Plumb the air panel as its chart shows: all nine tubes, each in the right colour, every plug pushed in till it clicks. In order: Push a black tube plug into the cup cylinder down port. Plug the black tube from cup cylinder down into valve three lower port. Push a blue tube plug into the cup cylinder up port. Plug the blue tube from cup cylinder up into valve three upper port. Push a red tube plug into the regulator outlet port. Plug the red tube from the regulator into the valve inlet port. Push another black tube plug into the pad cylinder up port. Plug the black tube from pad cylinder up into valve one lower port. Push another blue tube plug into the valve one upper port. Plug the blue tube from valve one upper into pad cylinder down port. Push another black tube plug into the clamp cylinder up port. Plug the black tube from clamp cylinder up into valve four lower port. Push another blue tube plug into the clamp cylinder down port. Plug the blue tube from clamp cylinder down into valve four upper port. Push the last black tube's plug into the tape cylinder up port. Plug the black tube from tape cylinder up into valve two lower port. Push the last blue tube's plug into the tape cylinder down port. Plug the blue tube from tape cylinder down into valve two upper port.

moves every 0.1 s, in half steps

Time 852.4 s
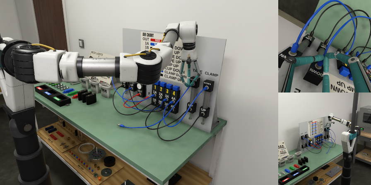C523 R570596511515597517426500567003t500491698i510502702m504502697e508549427

R492500500t500512496i478491490m509490495
R490500498t500508498i484494493m504494498
hold
hold
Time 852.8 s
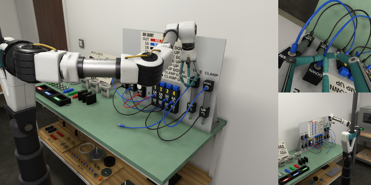C523 R569596510516597517426500567003t500491699i510502702m503502698e509550424

hold
hold
Rt500505499i488497495m500497499
Rt500498500i497502497m490502501
Rt500494500i504505497m484506501
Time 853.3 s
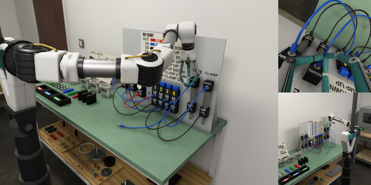C523 R569596510516597518426500567002t500490699i510503702m502502698e509550423

Rt500493500i505505498m484507502
Rm486505502
Rm495502501
Rm499500500
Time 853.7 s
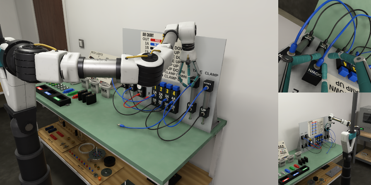C523 R569596511516597518426500567021t500483699i514508699m484509700e509550423

R494492496t500497500i503502500m499501500
R486478490t500496500i504502500m498502500
R470460484500500498500i504502500
R434452483502500494500e501486452
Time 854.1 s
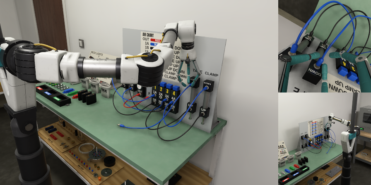C523 R568594509516597518426500567029t500479699i518510699m482510700e509549421

R400456489502500490500
R378482510504498482500
R370510536506496476500
R377538564506496472500
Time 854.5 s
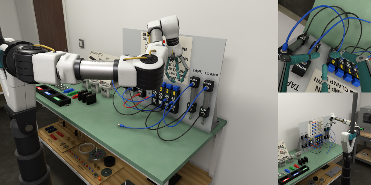C523 R551590510525595520426506567030t500479700i519511699m482511700e508550412

R387552582508496472500t500503500i498499500m503498500
R399562589508496472500t500505500i496497500m505497500
R407570591508496470500t500505500
R423582589508496470500t500505500i496497500m504498500
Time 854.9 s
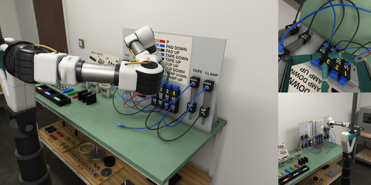C523 R535599524540588524426516566021t500484699i515509699m486508700e508557418

R441594589508496470500t500503499i496498499m505497498e491558558
R469606580508496474500t500513495i483491493m518490492e487562554
R491612572506496478500t500501499i498499499m502498499e485560548
R507602554t500507498i491495497m508495497e486552532
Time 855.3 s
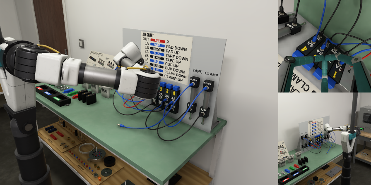C523 R529615538553580528428525565000t500492697i506503696m496502696e506566429

R513584540t500494503i505504504m493504504e488540522
R510550522i505503503
Rt500495502
hold
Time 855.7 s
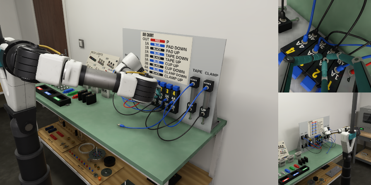C523 R532626544555579529428526565012t500487699i510506700m490505700e505571432

Rm499501500
hold
hold
R502514504t500505500i495497500m505497500
R508532508502500500500
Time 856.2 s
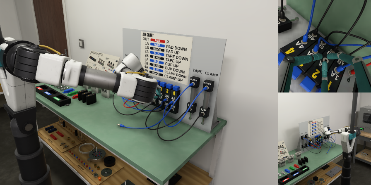C523 R532627544555578529428526565012t500488699i511506700m489506700e505572432

R514550512t500505500i495497500m505497500
R518554512t500505500i495497500m505497500
R516552510t500505500i495497500m505497500
R512548506500500498500t500501500i498499499m502499499
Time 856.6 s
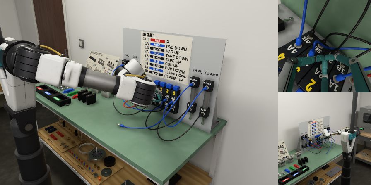C523 R535636546555578529428526565000t500494700i505503701m495503701e503576433

R506542502t500506498i492496497m508495497
R502534498i492495497
R498524494
R494518488m508496497
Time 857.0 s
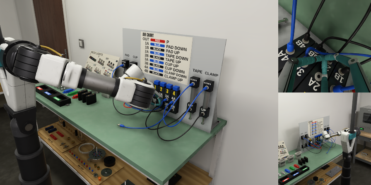C523 R536643546555578529428526565000t500494700i505503700m495503700e502579434

R488510482t500512496i485491493m515491493
R482508476t500526488i467481481m533481481
R474506468t500539479i453473466m548472466
R467506464t500539477i452472464m549472464e504500466
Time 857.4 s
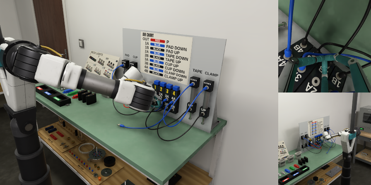C523 R534645542555578530428526565000t500497699i503503700m496503700e502580430

R463504461t500538479e503498464
R461502459t500536480i453471465
R459504459i453470465
R459504461
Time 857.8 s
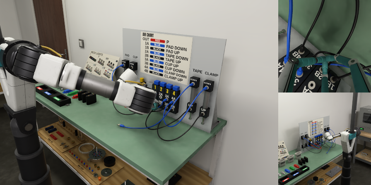C523 R528646536555578530428526565000t500499697i503504700m496503700e503580425

R464500467
R468492472
R472474480t500532483i456472469m545473468
R474456486t500527486i461476474m540476473
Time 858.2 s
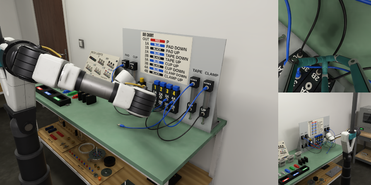C523 R523645530555578530428526565000t500499697i503504700m496503700e503580421

R476436492t500516491i473483482m528484482
R474424496t500494499i497497495m504498495
R472418498t500480502i515508500m486508500
R470422498t500480503i517510502m484510502e510468504
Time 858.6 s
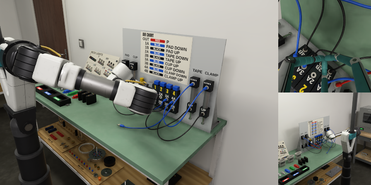C523 R520636529555578530428526565000t500494696i504503698m495503698e504577420

R476444498t500486502i515508502m486509502
R484468498i506503501
Rt500501500i501500500m499500500
hold
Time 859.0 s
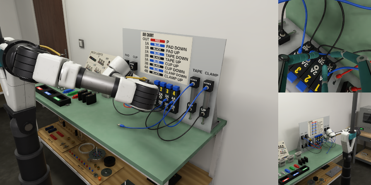C523 R517627529555578530428526565034t500477699i520512700m480512700e505573421

R498498500i499499500
Rm501499500
R508494504498502506500t500495501i503502500m497502500
R528488510492504516500t500496501i503502500
R550480517488504528500t500497500
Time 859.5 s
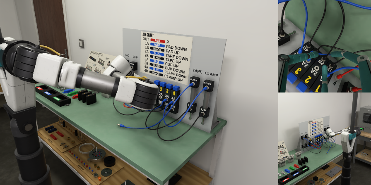C523 R518627529553580528428525565038t500474700i522513700m478513700e505573422

R562476523485506536500
R568478525483506540500
R568484527483506542500
R564504531485506540500
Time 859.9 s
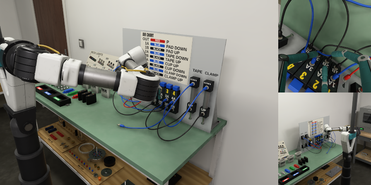C523 R527625532538591519426517566040t500474699i523514700m477514700e506567429

R554534531486506534500
R540558527490504524500
R524570518
R512568510
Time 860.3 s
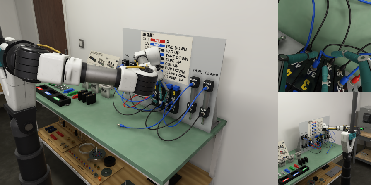C523 R536633537519598511426507567040t500474699i523514700m477514700e505567439

R504560502500500500500
R502552500
R500546500e496514500
R498536500
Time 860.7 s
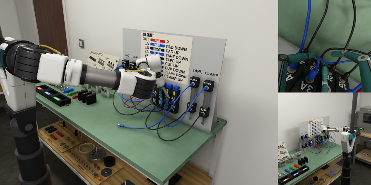C523 R537643537519598511426507567040t500474699i523514700m477514700e504571440

R496522498
R490512494
R482506484m500499499
R474504474
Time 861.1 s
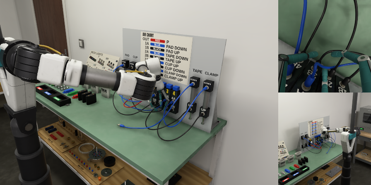C523 R536647537519598511426507567039t500474699i521513699m477513700e504572439

R465500464i502500500
R459498461i505501500
R457498457i507501501m501500500
R457496457i509502502
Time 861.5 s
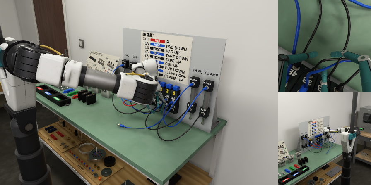C523 R531647531519597511426507567040t500474699i522513699m476513699e504573432

R461496459i501501500
R463496465i499500500m503501500
R466496468
R474494476m507501499
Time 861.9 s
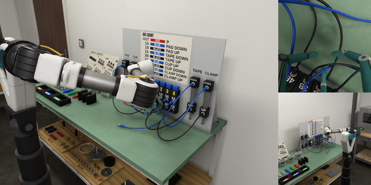C523 R526647525520597511426507567043t500474699i524514699m472512700e505573425

R482494486m509501499
R494488498m511502498
R502480510m513502498
R506462518m514502498
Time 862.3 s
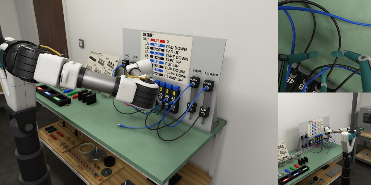C523 R524645523519597511426507567043t500474699i523513700m472513700e505573424

R504442518m513501498
R498424514m510500498
R490410508
R480406504m503499499e508462504
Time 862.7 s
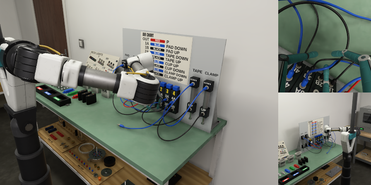C523 R525635526519598511426507567037t500474699i523513700m484515699e506569426

R470410500m500498500e508462500
R470430498m499498500
R476456496m499499499
Rm495500501
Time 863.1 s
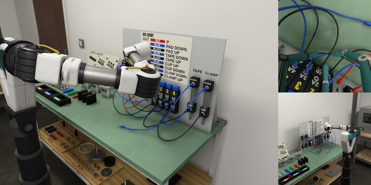C523 R521623526519597511426507567037t500474699i523513700m483513698e507564427

Rm495500501
Rm496500501
hold
hold
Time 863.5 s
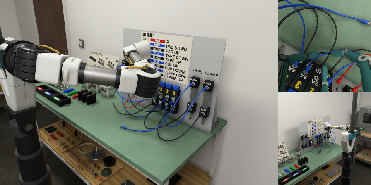C523 R521622526519598511426507567040t500474699i523513700m478513699e507563427

hold
hold
hold
R484504492502486502500t500501500i498499500m501499500
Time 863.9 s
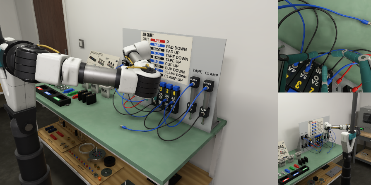C523 R521622526519598511426507567040t500474699i523513700m478513699e507563427

R472512486506472504500t500504500i496498500m504498500
R462518479508460506500i496498500
R460518477508454506500t500509498i488493497m512494497
R460518477508452506500t500501500i499499500m501500500
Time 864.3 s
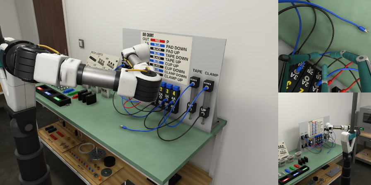C523 R515625523514597517415503552027t500479699i517510699m483510699e507565420

R462516479508452506500
R462518479508452506500
R462518479510452506500
R460518481510452508500m499500500
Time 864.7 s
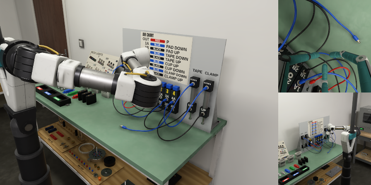C523 R509628520505597525404498526030t500478699i518510699m482511699e506566411

R462518481510452508500
R462518481508452506500
R462518481508452506500
R462518481508452506500
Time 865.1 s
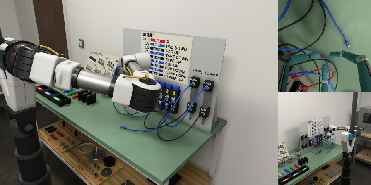C523 R502632517494595529400494499030t500478699i519510699m481511699e505566404

R462518481508452508500
R462520481508452508500e496496474
R462520483510452506500
R462520485510452506500
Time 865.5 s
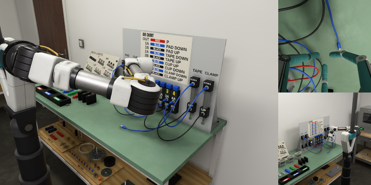C523 R496635514482593531405491471030t500478699i519510699m481511699e505566400

R462520485510452506500
R464522485508452506500
R466526486508452506500
R466528490508452506500
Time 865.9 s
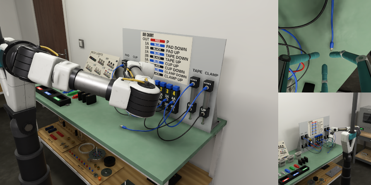C523 R489639511470591529417490445030t500478699i519510699m481511699e504567399

R468530492508452506500
R470534494508452506500
R470540498508452506500
R474548502506460506500
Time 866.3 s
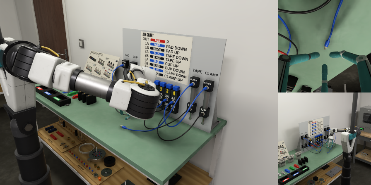C523 R484644510461589524433490427030t500478699i519510699m481511699e504571402

R476552506506470504500
R482540506
R490522504502492500500
hold
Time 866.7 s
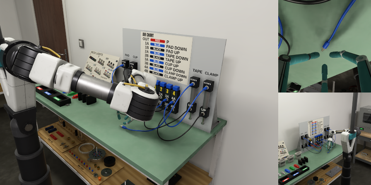C523 R481652511455587520446491416030t500478699i519510699m481511699e504575406

hold
hold
R498524496
R500550496500498500500e496512502
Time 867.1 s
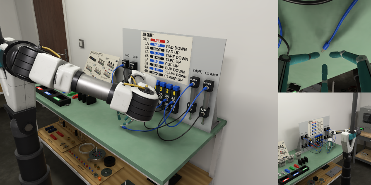C523 R481654511455587520447491416030t500478699i519510699m481511699e503575406

R500562494
R500552498t500502500i498499500m502499500
R498534500t500504500i496498500m504498500
R496522500t500504500i496498500
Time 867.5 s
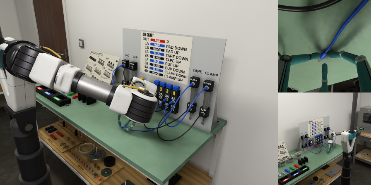C523 R481662510454587519448491415026t500480699i517509699m483510699e503578408

R496514498t500504500i496498500m504498500
R498512500t500504500i496498500m504498500
Rt500504500i498498501m504498500
R496506500t500499500i503500501m504498500
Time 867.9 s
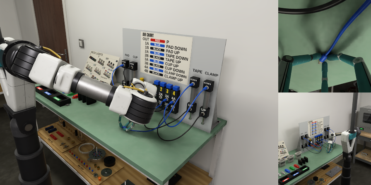C523 R481664510455587519448491415015t500484700i509508698m488507699e502579408

Rm504497500
Rt500504499i499496500m504497499
Rt500515495i487490495m514491493
Rt500524491i477484489m524485487
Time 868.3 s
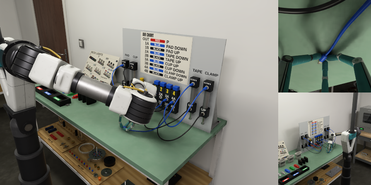C523 R481664510455587519448492415009t500485699i506507698m494506698e502579408

R496496498t500526490i475482486m525483486
R496486498i478481487m520482489
R496472498t500524491i479481488m523483487
R496460500t500517494i488486493m515488492
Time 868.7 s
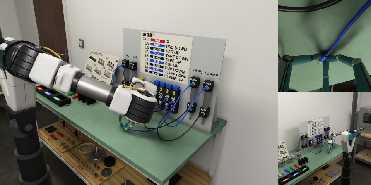C523 R481662510455587519447491415007t500486698i504507697m496506697e502578407

R496450500t500517495m514488493
R496448500
R496458500t500518494
R498476500
